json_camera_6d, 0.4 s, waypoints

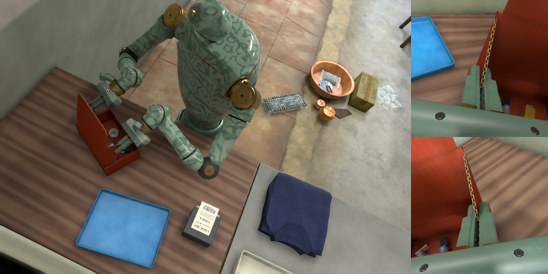R -470 -119 1198, -81 59 5, -54 -77 34, 3. L -341 47 1133, -77 64 3, -61 -74 27, 2. Base. Camera 1226, 18 -47 -86
{"right": {"position": [-0.470, -0.119, 1.198], "rotation": [-0.233, -0.250, -0.940, -0.539, -0.772, 0.338], "gripper": 0.003}, "left": {"position": [-0.341, 0.047, 1.133], "rotation": [-0.199, -0.188, -0.962, -0.612, -0.743, 0.272], "gripper": 0.002}, "base": [0.000, 0.000, 0.000]}

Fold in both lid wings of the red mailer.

{"right": {"position": [-0.459, -0.117, 1.228], "rotation": [-0.008, -0.408, -0.913, -0.538, -0.768, 0.348], "gripper": 0.005}, "left": {"position": [-0.328, 0.047, 1.161], "rotation": [0.034, -0.351, -0.936, -0.600, -0.756, 0.262], "gripper": 0.005}, "base": [0.000, 0.000, 0.000]}
